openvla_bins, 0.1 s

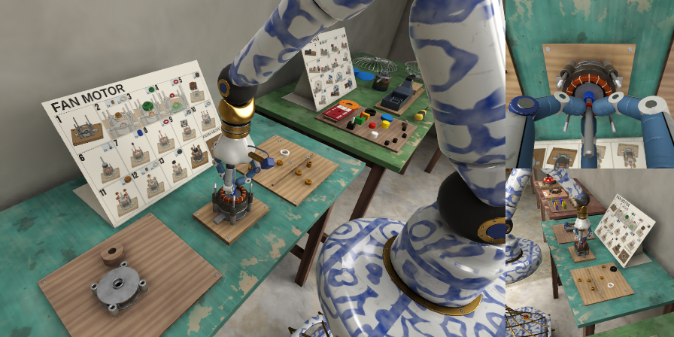R -47 41 672, -8 79 61, -94 15 -32, 10, tips 0 -14 132, 11 6 132, -12 6 132. Base. Camera 542, 8 -78 -62

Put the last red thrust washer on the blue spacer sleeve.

128 130 130 128 128 128 0 128 128 128 128 128 128 128 128 128 128 128 128
